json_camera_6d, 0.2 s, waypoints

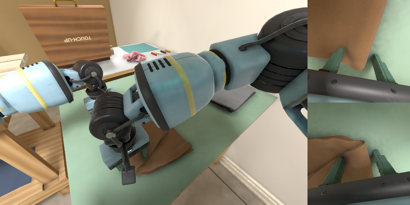R -61 180 363, 9 75 66, -84 41 -36, 62. L -178 68 500, 15 79 59, -83 42 -36, 62. Base. Head -9 39. Camera 385, 0 -78 -63
{"right": {"position": [-0.061, 0.180, 0.363], "rotation": [0.539, 0.522, -0.661, -0.838, 0.414, -0.357], "gripper": 0.062}, "left": {"position": [-0.178, 0.068, 0.500], "rotation": [0.533, 0.438, -0.724, -0.832, 0.424, -0.357], "gripper": 0.062}, "base": [0.000, 0.000, 0.000], "head": [-0.150, 0.681]}

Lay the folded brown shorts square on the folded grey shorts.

{"right": {"position": [-0.059, 0.180, 0.366], "rotation": [0.539, 0.519, -0.664, -0.837, 0.420, -0.352], "gripper": 0.051}, "left": {"position": [-0.177, 0.068, 0.503], "rotation": [0.533, 0.432, -0.727, -0.832, 0.421, -0.361], "gripper": 0.051}, "base": [0.000, 0.000, 0.000], "head": [-0.149, 0.682]}
